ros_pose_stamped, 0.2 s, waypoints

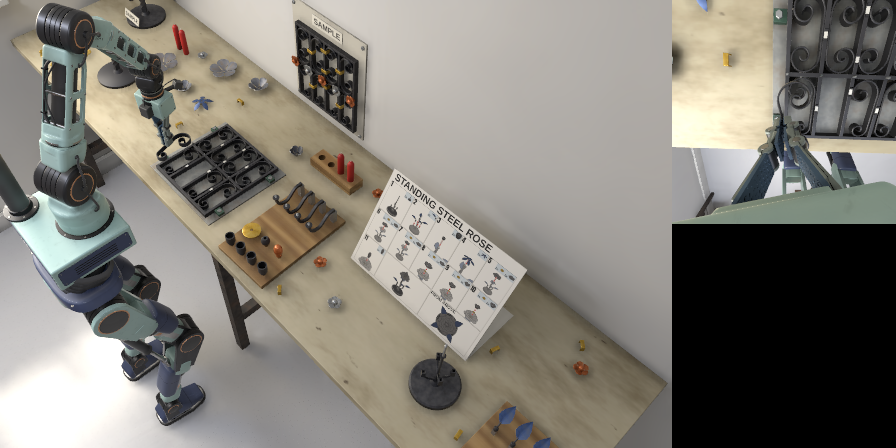R 372 177 96, -1 0 -100, 29 -96 -1, 2. Base. Camera -162 -1185 1468, 40 45 -80, 74 -67 0
pose: {position: {x: 0.3725, y: 0.1768, z: 0.0959}, orientation: {x: -0.989, y: -0.147, z: 0.004, w: 0.002}}
gripper: {position: 0.0020}
base: {forward: 0.0000, left: 0.0000, turn_left: 0.000}

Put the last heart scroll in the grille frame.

pose: {position: {x: 0.3819, y: 0.1263, z: 0.0830}, orientation: {x: -0.999, y: -0.047, z: 0.001, w: -0.001}}
gripper: {position: 0.0000}
base: {forward: 0.0000, left: -0.0002, turn_left: 0.000}
